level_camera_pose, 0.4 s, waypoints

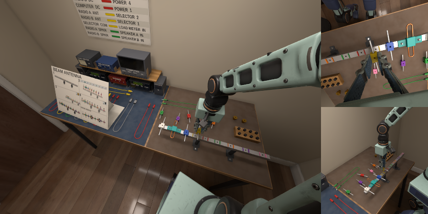R 193 525 281, 1 100 0, -96 1 29, 19. Head 33 52. Camera 676, 0 78 62, 100 0 0
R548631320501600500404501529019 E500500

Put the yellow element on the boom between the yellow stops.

R546635318500600500405500530011 E499500
